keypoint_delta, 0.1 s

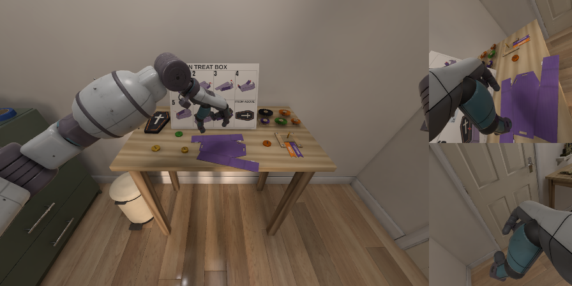R 547 210 271, 47 63 61, 79 0 -61, 27, tips 24 25 133, 25 91 135, 8 54 93. L -3 339 505, -1 99 16, -92 5 -40, 46, tips 20 -13 152, 22 -103 153, 8 -54 93. Base. Head 0 40. Camera 444, 0 64 77, 100 0 0

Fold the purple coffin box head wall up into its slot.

R500500500496500502503500497t500500500i500500500m500500500 L505531507482497505494504499t500500500i500500500m500500499 B500500500 E499500
